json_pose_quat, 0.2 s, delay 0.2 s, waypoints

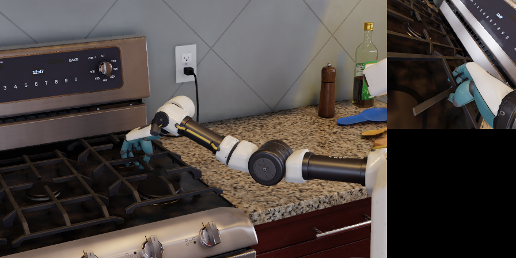R 781 -318 1082, 17 -6 -98, 98 -3 18, 16, tips 13 28 123, 22 69 125, 4 49 124, -11 42 56, -22 42 51. Camera 8 1244 1768, 34 -89 -32, -94 -35 -1
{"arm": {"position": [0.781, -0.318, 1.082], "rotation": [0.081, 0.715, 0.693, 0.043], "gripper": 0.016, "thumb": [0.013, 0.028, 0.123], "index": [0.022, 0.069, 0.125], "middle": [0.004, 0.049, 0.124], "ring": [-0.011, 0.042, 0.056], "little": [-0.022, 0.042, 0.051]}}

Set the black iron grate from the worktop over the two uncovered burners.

{"arm": {"position": [0.778, -0.318, 1.092], "rotation": [0.084, 0.715, 0.693, 0.045], "gripper": 0.001, "thumb": [0.018, 0.056, 0.113], "index": [0.022, 0.054, 0.121], "middle": [0.005, 0.038, 0.118]}}
